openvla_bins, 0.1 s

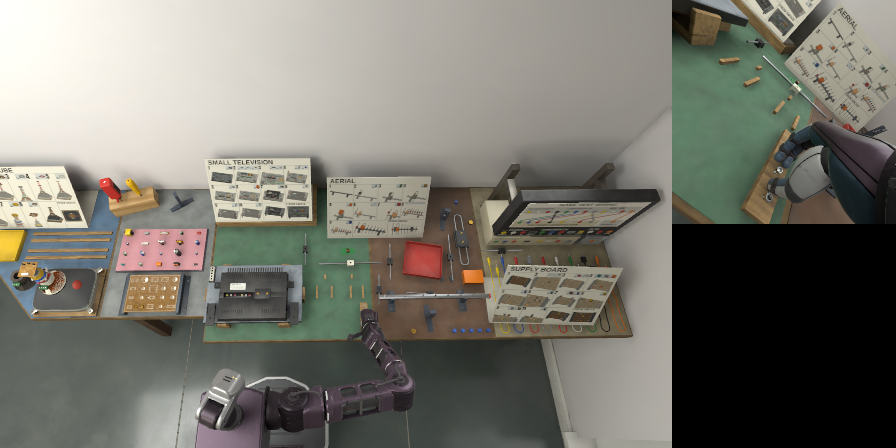R 113 388 1686, -1 44 90, -1 -90 44, 20, tips 12 23 105, 20 55 105, 6 55 105, -8 33 56, -18 33 49. Base. Camera 2472, 1 -43 -90

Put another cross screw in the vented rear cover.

128 128 128 128 128 128 63 128 128 128 128 128 128 128 128 128 128 128 128 128 128 128 128 128 128
